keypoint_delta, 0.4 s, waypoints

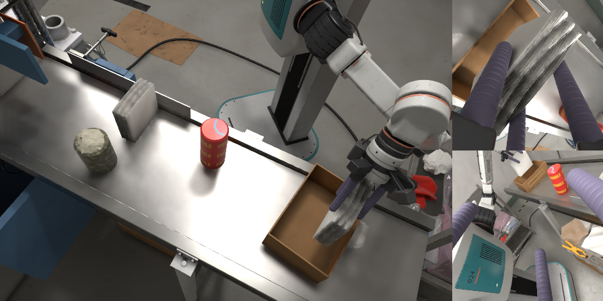R -115 495 924, 44 24 -87, -83 -25 -49, 116. L 298 667 251, -29 87 -40, -85 -43 -31, 55. Camera 1803, 6 87 49, 100 -7 0

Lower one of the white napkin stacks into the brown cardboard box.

R500500500500500500500499500 L502567498504503502493498498
